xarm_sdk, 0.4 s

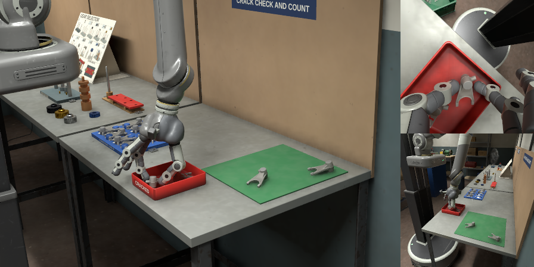R 319 -87 33, -26 4 -96, -63 75 21, 25, tips 0 -26 174, 30 95 176, 0 22 178, -30 95 176. Base. Camera -252 -1370 652, 46 82 -34, 86 -50 -5
arm.set_servo_cartesian([318.9, -87.1, 32.5, 168.0, -9.7, -137.6])
arm.set_gripper_position(142)
arm.move_thumb(0.0, -26.3, 174.4)
arm.move_index(30.3, 95.3, 176.2)
arm.move_middle(0.0, 22.4, 178.3)
arm.move_ring(-30.3, 94.6, 176.1)
base.move(0.0, 0.0, 0.0)

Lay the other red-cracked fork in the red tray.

arm.set_servo_cartesian([319.9, -88.4, 50.2, 167.8, -9.7, -137.5])
arm.set_gripper_position(220)
arm.move_thumb(0.0, -38.6, 177.9)
arm.move_index(30.3, 100.3, 173.2)
arm.move_middle(0.0, 25.4, 178.3)
arm.move_ring(-30.3, 99.6, 173.1)
